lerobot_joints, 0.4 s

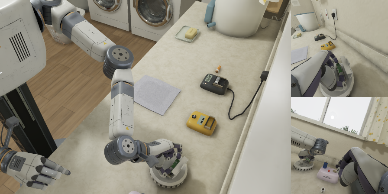R joints 13 59 -37 136 163 40 -91, 505 -151 174, 62 44 -65, 72 -1 69, 0, tips 21 44 80, 17 48 125, 6 44 75, -10 40 66, -23 38 60. L joints 71 3 -86 55 23 -100 147, 715 97 58, 51 8 -86, -6 -99 -14, 27, tips 17 -19 108, 16 -77 108, 6 -45 63, -10 -43 56, -22 -41 51. Torso joints 747. Base. Camera 859 -277 803, -39 56 -73, 82 58 0
{"right_j1.pos": 13.0, "right_j2.pos": 58.6, "right_j3.pos": -37.0, "right_j4.pos": 136.4, "right_j5.pos": 163.5, "right_j6.pos": 39.8, "right_j7.pos": -91.5, "right_grip.pos": 0, "right_thumb_x.pos": 21.5, "right_thumb_y.pos": 44.2, "right_thumb_z.pos": 80.1, "right_index_x.pos": 17.4, "right_index_y.pos": 48.1, "right_index_z.pos": 124.7, "right_middle_x.pos": 5.9, "right_middle_y.pos": 43.7, "right_middle_z.pos": 74.5, "right_ring_x.pos": -10.2, "right_ring_y.pos": 39.7, "right_ring_z.pos": 66.1, "right_little_x.pos": -22.5, "right_little_y.pos": 38.5, "right_little_z.pos": 60.1, "left_j1.pos": 71.0, "left_j2.pos": 2.6, "left_j3.pos": -86.5, "left_j4.pos": 55.1, "left_j5.pos": 22.9, "left_j6.pos": -99.8, "left_j7.pos": 147.5, "left_grip.pos": 28, "left_thumb_x.pos": 17.0, "left_thumb_y.pos": -18.9, "left_thumb_z.pos": 108.3, "left_index_x.pos": 16.0, "left_index_y.pos": -77.2, "left_index_z.pos": 108.3, "left_middle_x.pos": 6.1, "left_middle_y.pos": -44.8, "left_middle_z.pos": 63.2, "left_ring_x.pos": -10.0, "left_ring_y.pos": -42.5, "left_ring_z.pos": 55.9, "left_little_x.pos": -21.8, "left_little_y.pos": -41.4, "left_little_z.pos": 51.3, "t1.pos": 746.6, "forward.pos": 0.0, "left.pos": 0.0, "turn_left.pos": 0.0}

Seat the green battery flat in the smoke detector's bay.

{"right_j1.pos": 13.0, "right_j2.pos": 58.6, "right_j3.pos": -37.0, "right_j4.pos": 136.4, "right_j5.pos": 163.4, "right_j6.pos": 39.8, "right_j7.pos": -91.5, "right_grip.pos": 0, "right_thumb_x.pos": 21.5, "right_thumb_y.pos": 43.7, "right_thumb_z.pos": 80.7, "right_index_x.pos": 17.4, "right_index_y.pos": 48.1, "right_index_z.pos": 124.9, "right_middle_x.pos": 5.9, "right_middle_y.pos": 43.7, "right_middle_z.pos": 74.4, "right_ring_x.pos": -10.3, "right_ring_y.pos": 39.9, "right_ring_z.pos": 66.8, "right_little_x.pos": -22.5, "right_little_y.pos": 38.5, "right_little_z.pos": 60.0, "left_j1.pos": 70.5, "left_j2.pos": 2.5, "left_j3.pos": -87.6, "left_j4.pos": 55.4, "left_j5.pos": 22.1, "left_j6.pos": -99.0, "left_j7.pos": 146.3, "left_grip.pos": 13, "left_thumb_x.pos": 17.1, "left_thumb_y.pos": -41.6, "left_thumb_z.pos": 98.0, "left_index_x.pos": 20.3, "left_index_y.pos": -53.2, "left_index_z.pos": 97.4, "left_middle_x.pos": 6.2, "left_middle_y.pos": -44.8, "left_middle_z.pos": 63.3, "left_ring_x.pos": -10.5, "left_ring_y.pos": -42.1, "left_ring_z.pos": 56.3, "left_little_x.pos": -21.1, "left_little_y.pos": -40.6, "left_little_z.pos": 52.0, "t1.pos": 746.6, "forward.pos": 0.0, "left.pos": 0.1, "turn_left.pos": 0.0}
